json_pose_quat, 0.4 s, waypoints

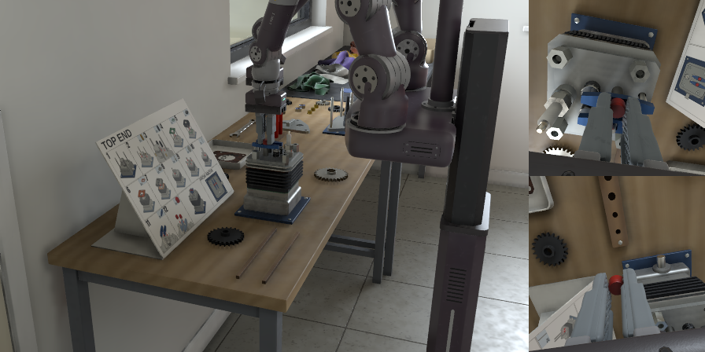R 424 -95 227, 0 0 -100, -100 0 0, 15. L 362 66 198, -1 0 -100, 100 0 -1, 15. Base. Camera -159 1514 694, 32 -88 -36, -94 -34 0
{"right": {"position": [0.424, -0.095, 0.227], "rotation": [0.002, 0.708, -0.707, 0.000], "gripper": 0.015}, "left": {"position": [0.362, 0.066, 0.198], "rotation": [0.005, -0.709, -0.705, 0.004], "gripper": 0.015}, "base": [0.000, 0.000, 0.000]}

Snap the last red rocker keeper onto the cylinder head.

{"right": {"position": [0.424, -0.095, 0.226], "gripper": 0.000}, "left": {"position": [0.363, 0.066, 0.199], "rotation": [0.003, -0.709, -0.705, 0.001], "gripper": 0.026}}
